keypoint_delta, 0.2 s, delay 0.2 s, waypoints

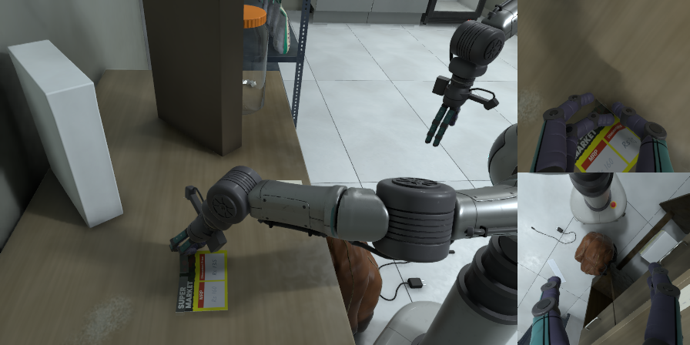R 374 389 651, 0 100 0, -67 0 -74, 83, tips 0 -50 96, 8 49 97, -8 49 97. L -97 498 429, -47 87 18, 75 29 59, 7, tips 0 14 95, 8 -15 97, -8 6 86. Camera 531, 2 61 79, 100 -4 0

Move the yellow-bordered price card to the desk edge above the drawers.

R499500500501499501500499501 L504500513505510480488495449t500508502i500499500m500479511
